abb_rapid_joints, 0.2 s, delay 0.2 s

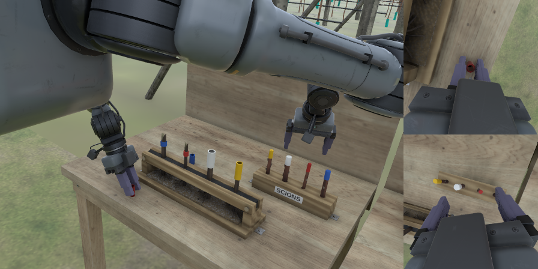R joints 71 39 -83 74 -55 -14 92, 655 -237 197, 38 18 -91, 42 -91 0, 94. L joints 42 50 -87 102 -39 -18 41, 353 148 24, 7 -41 -91, -99 -17 0, 21. Torso joints 569. Base. Camera -220 -513 627, 73 53 -43, 61 -79 6
T_ROB_R: MoveAbsJ [71.5,39.4,-83.3,73.8,-55.4,-14.2,91.9], vmax, fine, tool0;
T_ROB_R: g_MoveTo 94.0;
T_ROB_L: MoveAbsJ [41.7,50.0,-87.0,101.8,-38.6,-18.1,41.0], vmax, fine, tool0;
T_ROB_L: g_MoveTo 21.3;
Set_torso [569.1];
Set_base [0.0,0.0,0.0];

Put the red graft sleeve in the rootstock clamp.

T_ROB_R: MoveAbsJ [71.6,39.4,-83.3,73.9,-55.6,-14.2,92.1], vmax, fine, tool0;
T_ROB_L: MoveAbsJ [43.6,51.0,-88.3,103.4,-38.7,-17.4,42.5], vmax, fine, tool0;
T_ROB_L: g_MoveTo 9.5;
Set_torso [567.1];
Set_base [0.0,0.1,0.0];
